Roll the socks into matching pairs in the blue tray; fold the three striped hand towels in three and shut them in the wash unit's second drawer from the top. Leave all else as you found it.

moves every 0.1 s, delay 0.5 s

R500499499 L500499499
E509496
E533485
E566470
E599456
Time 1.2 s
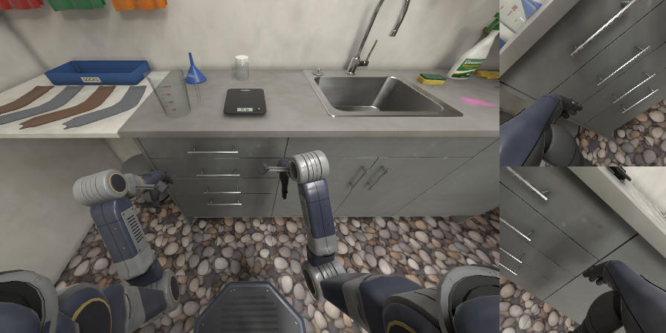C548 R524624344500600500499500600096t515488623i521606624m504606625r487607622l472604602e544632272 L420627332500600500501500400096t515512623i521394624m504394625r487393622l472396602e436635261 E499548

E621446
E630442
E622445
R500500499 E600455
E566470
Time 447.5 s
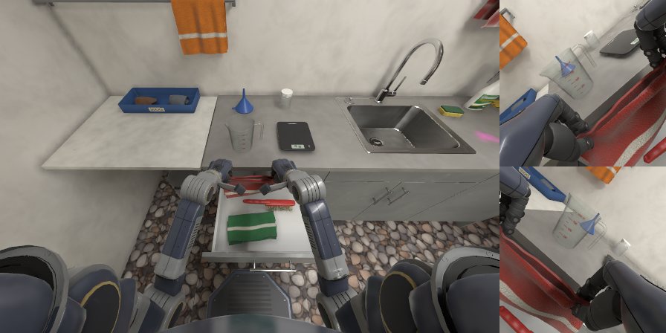C552 R519641345492597524482474595002t515535625i521553626m504553626r487547621l472549610e550636245 L474641345508597525482526405001t516464625i521448626m505449626r488453622l472451610e440636245 E500552

R500535497 L500535497
R501532498499500500500 L500532498499500499500
R501529498 L500530498
R500523499 L500523499
R500516499 L500515499
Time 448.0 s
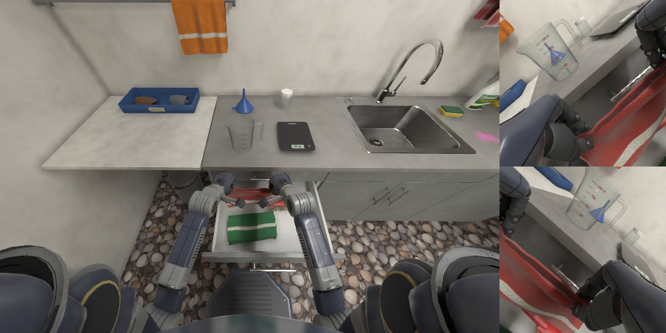C552 R519661343492597522482477596002t515535625i521552626m504553626r487547621l472549610e546635234 L474661343508597522482523404001t516464625i521448626m505449625r488453622l472451610e442635235 E500552

R500507499 L500507499
L500502499
hold
hold
hold
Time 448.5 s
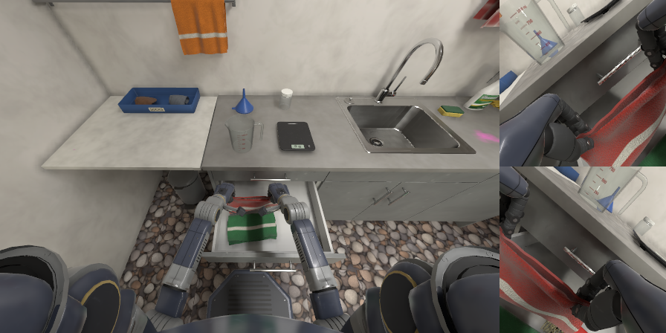C552 R519677343491597521482478596002t515535625i521552626m504553626r487547621l472549610e544634231 L474676343509597521482522404001t516464625i521448626m505449625r488453622l472451610e442635232 E500552

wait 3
R499503499 L499503500
R498507499 L498506502
R497509499 L497509503
R497511499 L497511503
R497512498 L497512501
R497510498 L498511500
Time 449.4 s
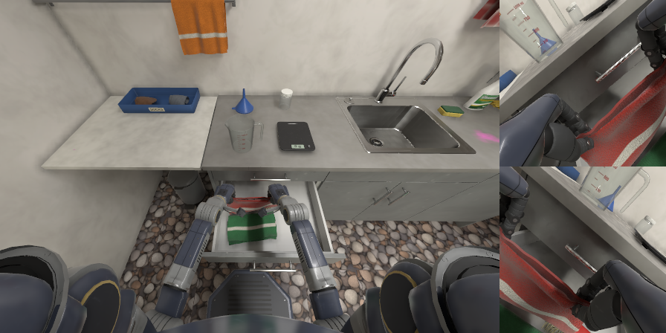C552 R519678343491597521482478596002t515535625i521552626m504553626r487547621l472549610e544634231 L474678343509597521482522404001t516464625i521448626m505449625r488453622l472451610e442635232 E500552

R498507497 L499507498499500500500
R499504496499500500500 L499504497
R500502493 L499502492
R500501491 L500502486
R500500489 L500501481
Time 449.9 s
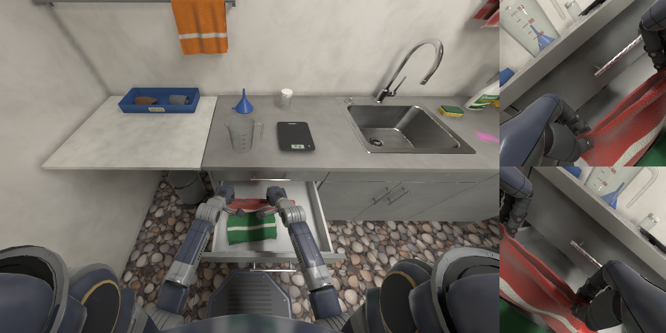C552 R518684342491597521483478596002t515535625i521552626m504553626r487547621l472549610e545634231 L473684344509597521482522404001t516464625i521448626m505449625r488453622l472451610e442635234 E500552

R500500487499500500500 L500500478499500500500
R501501486 L500500478
R500502485499500500500e491496487 L500502479499500501500
R500503486499500500500 L500503481499500501500
R500504486498500500500 L500505481498501500500
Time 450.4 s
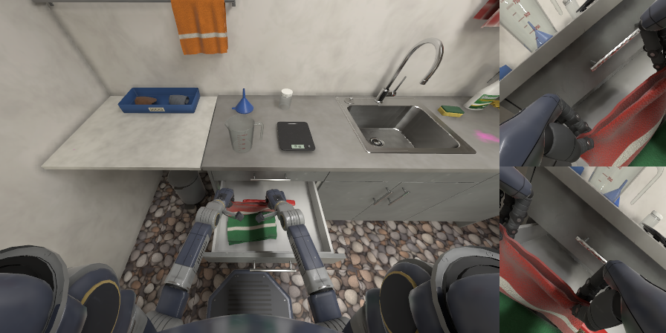C552 R517686340491598520483479596002t515535625i521552626m504553626r487547621l472549610e544634229 L473686341509598520482521404001t516464625i521448626m505449625r488453622l472451610e443634231 E500552

R500506484498500500500 L500506481497501500500
R500508483498500499500 L500508481497500501500
R500509484498500499500 L500509483498500501500
R500510485498500500500 L500510484498500501500e505495489
R500511486497499500500 L500511485497500501500e505495491
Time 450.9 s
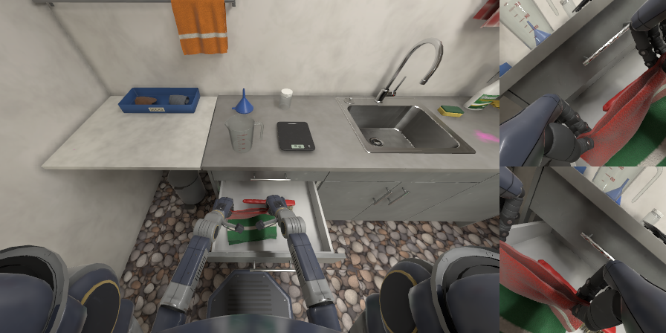C552 R517687332491598518483481597002t515535625i521552626m504553626r487547621l472549610e540632221 L473687329509598518482520404001t516464625i521448626m505449625r488453622l472451610e445631219 E500552

R500511487497499499500 L500511487497500500500e502497494
R500512489497500499500 L500513488497500500500
R500514490497500499500 L500514489497500501500
R500514490497500499500 L500513490497501501500
R500513491497500500500 L500513491497501501500
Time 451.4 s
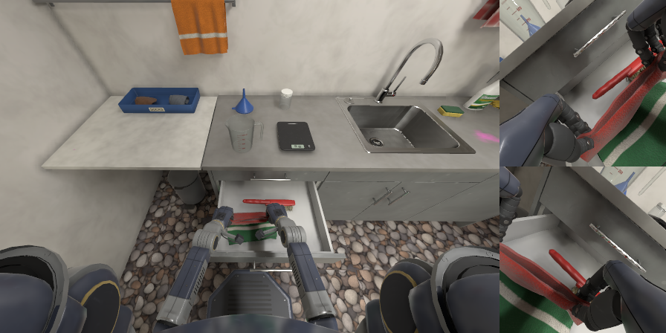C552 R517691324492599514483484597002t515535625i521552626m504553626r487547621l472549610e538630217 L473692321508599514482515403001t516464625i521448626m505449625r488453622l472451610e446629214 E500552

R500513493497500500500 L500513493497500501500
R500512495498500499500 L500513494
R500512495498500499500 L500512495498500500500
R500511495498500500500 L500511495498500500500
R500510496498500500500 L500510497498500500500
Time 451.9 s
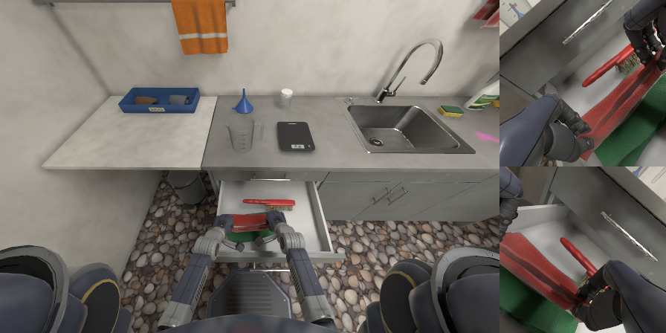C552 R517699318494599509482490598002t515535625i521552626m504553626r487547621l472549610e537629215 L473699314507599508481510402001t516464625i521448626m505449625r488453622l472451610e447628212 E500552

R500509498 L500509497498500501500
R500507499499500500500 L500507498
R500505499 L500505499499500500500
R500503499499500500500
L500501499
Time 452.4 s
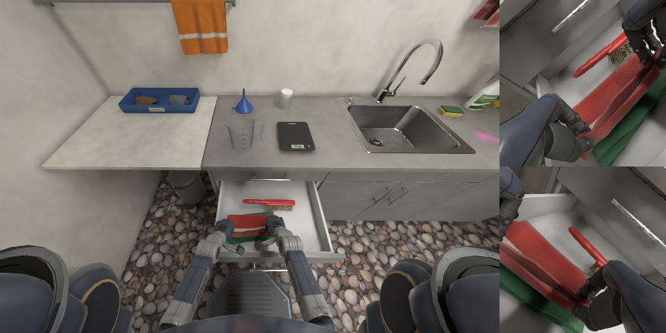C552 R517706315494600504482495598002t515535625i521552626m504553626r487547621l472549610e538629216 L473707311506600504481505402001t516465625i521448626m505449625r488453622l472451610e447629213 E500552

hold
hold
hold
hold
hold
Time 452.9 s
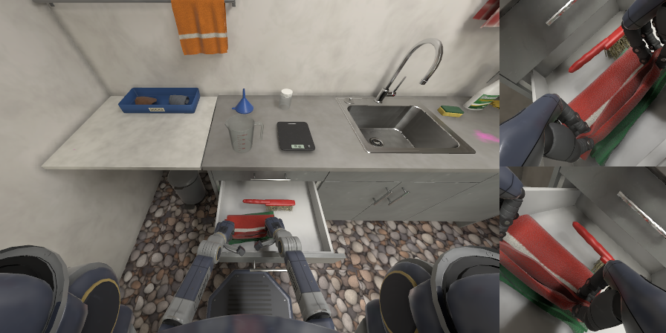C552 R517709314494600502482497598002t515535625i521552626m504553626r487547621l472549610e538630217 L473709310506600502481503402001t516465625i521449626m505449625r488453622l472451610e447629214 E500552

R500500500 L500500500
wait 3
Rt503530487i498482492m500491496r500502501l500502500 Lt503468485i498517492m500506496r499498500l499498500
Rt501512495i500500499m500504499r500508501l498510501 Lt501486494i500502498m499494499r499492501l498489501
R501499498t500490500i500518501m500514500r498524501l498522501 L500499498t498510499i499483500m500484500r499476501l498477501
Rt499480500i500524499m500525501r499527500l501528499 Lt498520500i498476500m500480501r499473500l501474500
R500499498t499478500i499522498m500522499r501520500 L500499498t499523500i498481499m500483500r501480499
R499498498t500487500i499512498m500511499r501509499l502509499 L500498498t500514500i499487499m500487500l501491498
Rt500497500i499503500r501504499l501503500 Lt500504499i500496499m500493500r501497500l501496499
R500498499l500501500 L500499498
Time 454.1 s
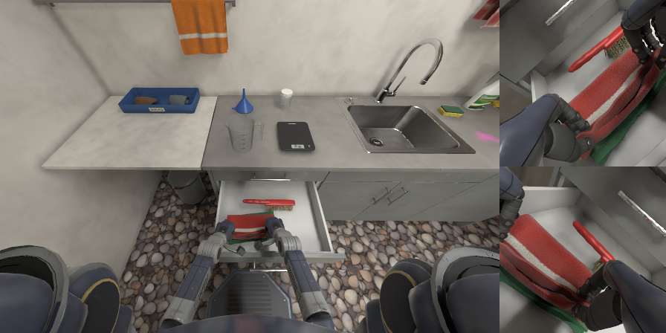C552 R517709314494600502482497598003t516535625i522553626m504554626r487550622l472552610e538630218 L473710310506600502481503402002t517464625i524447626m504447625r487450622l471448610e447629215 E500552

R500498498r500501500 L500498498t500499500
R500498498 L500497498
R500498498
R500497499 L500498499
R500497499 L500497498
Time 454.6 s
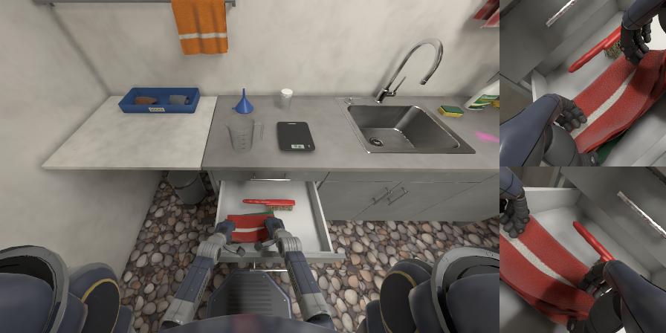C552 R517709314494600501482497598048t515515624i521578625m504578625r487577622l472579609e538629217 L473709310506600502481503402047t515485624i521422625m504423625r488423622l472421609e447629214 E500552

R500497498 L500497498
L500498498
R500498498 L500497499
R500497499 L500497499
R500496499 L500496499
